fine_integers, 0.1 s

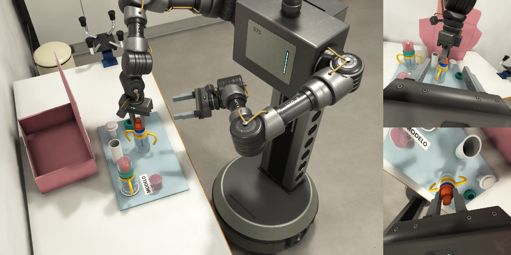R 568 -213 158, 0 0 -100, 57 -82 0, 28. L 453 -129 226, 79 -59 -17, -60 -80 0, 78. Base. Camera 1106 753 1366, -42 -51 -75, -76 65 -2
56778,-21336,15796,29920,9445,-19,2781,45256,-12895,22581,20257,-6769,17014,7799,0,0,0

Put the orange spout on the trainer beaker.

56798,-21346,14476,29927,9443,-19,2603,45293,-12907,22563,20253,-6775,17006,7799,-6,1,4
